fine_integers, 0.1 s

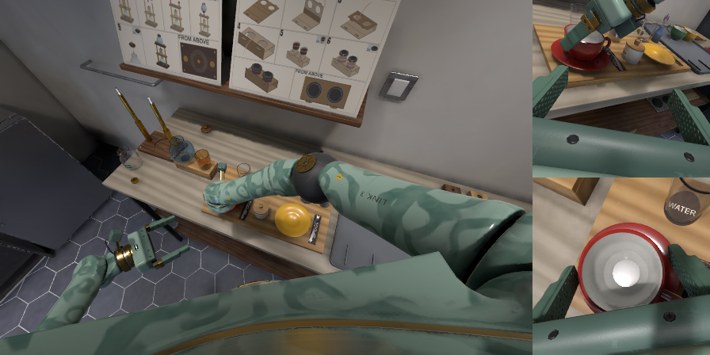R 497 75 71, 57 6 -82, 11 -99 0, 98. L 344 216 119, 41 -89 -19, -89 -43 12, 110. Base. Camera 89 -12 725, 56 -10 -82, -17 -98 0
49706,7538,7086,-29605,-1597,-9367,9785,34377,21625,11931,17215,-9684,13133,11000,0,0,0

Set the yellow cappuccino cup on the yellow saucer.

48609,7321,10109,-29741,-992,-9140,9785,34369,21590,11939,17220,-9689,13132,11000,8,-11,5
